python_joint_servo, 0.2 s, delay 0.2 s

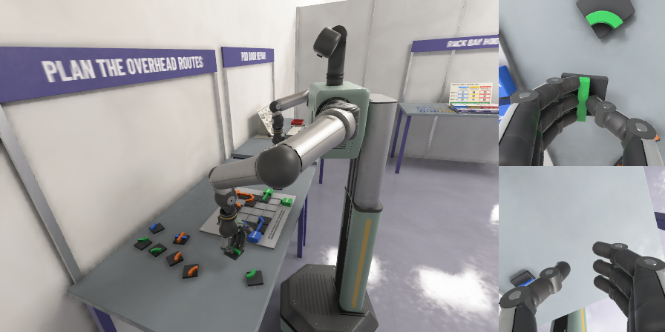R joints 99 98 -115 131 -82 -12 -110, 278 -457 964, -4 -4 -100, -62 -78 5, 26, tips 0 -23 145, 23 21 146, 0 21 146, -23 21 146. L joints 87 61 -113 108 -66 -6 15, 438 337 898, -3 -4 -100, 49 87 -5, 6, tips 0 13 144, 23 -11 146, 0 -11 146, -23 -11 146. Torso joints 833. Base. Camera 253 1017 1550, 14 -90 -41, -99 -13 -6
right.servo_j([1.732, 1.719, -1.998, 2.279, -1.431, -0.208, -1.912])
right.gripper.move(0.026)
right.move_thumb(0.000, -0.023, 0.145)
right.move_index(0.023, 0.021, 0.146)
right.move_middle(0.000, 0.021, 0.146)
right.move_ring(-0.023, 0.021, 0.146)
left.servo_j([1.516, 1.070, -1.966, 1.885, -1.149, -0.113, 0.268])
left.gripper.move(0.006)
left.move_thumb(0.000, 0.013, 0.144)
left.move_index(0.023, -0.011, 0.146)
left.move_middle(0.000, -0.011, 0.146)
left.move_ring(-0.023, -0.011, 0.146)
torso.move(0.833)
base.move(0.000, 0.000, 0.000)

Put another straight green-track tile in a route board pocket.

right.servo_j([1.727, 1.717, -2.006, 2.274, -1.419, -0.214, -1.917])
right.move_middle(0.000, 0.021, 0.147)
left.servo_j([1.492, 0.823, -1.960, 1.991, -1.173, -0.174, 0.222])
left.gripper.move(0.000)
left.move_thumb(0.000, -0.007, 0.134)
left.move_index(0.023, -0.001, 0.142)
left.move_middle(0.000, -0.001, 0.142)
left.move_ring(-0.023, 0.000, 0.142)
torso.move(0.836)
